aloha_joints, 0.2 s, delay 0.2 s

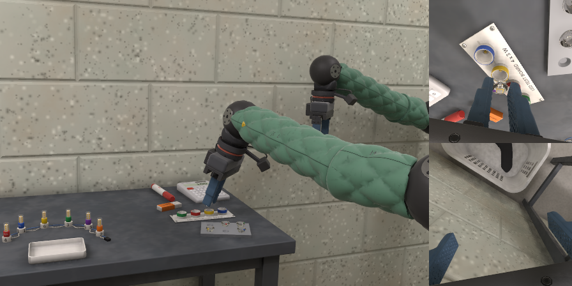R joints 44 33 -49 107 55 -109 54, 726 -141 962, 0 0 -100, 0 100 0, 110. L joints 43 34 -48 88 39 -81 38, 899 242 864, 34 1 -94, 0 100 1, 19. Torso joints 802. Camera 459 1209 1191, 40 -90 -18, -91 -42 3
[0.747, 0.590, -0.845, 1.539, 0.679, -1.416, 0.660, 0.17, 0.764, 0.571, -0.851, 1.875, 0.964, -1.911, 0.948, 1.00, 0.802]

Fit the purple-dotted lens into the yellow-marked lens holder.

[0.743, 0.588, -0.847, 1.539, 0.675, -1.412, 0.662, 0.14, 0.763, 0.571, -0.851, 1.876, 0.964, -1.911, 0.948, 1.00, 0.802]
